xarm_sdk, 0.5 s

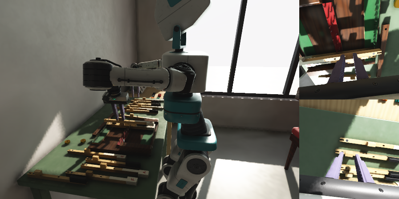R 444 -449 60, 0 0 -100, -100 -1 0, 36. L 384 75 106, 1 -28 -96, 100 3 0, 25. Base. Camera 47 871 525, 19 -92 -34, -98 -20 -1
right.set_servo_cartesian([444.1, -449.0, 60.0, 179.8, 0.1, -89.2])
right.set_gripper_position(238)
left.set_servo_cartesian([384.1, 75.1, 106.2, -179.9, 16.2, 91.8])
left.set_gripper_position(165)
base.move(0.0, 0.0, 0.0)

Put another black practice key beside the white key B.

right.set_servo_cartesian([444.0, -449.1, 53.7, 179.8, 0.1, -89.2])
left.set_servo_cartesian([384.3, 73.5, 95.9, -179.9, 16.2, 91.3])
left.set_gripper_position(99)
base.move(-0.1, 0.0, 0.0)
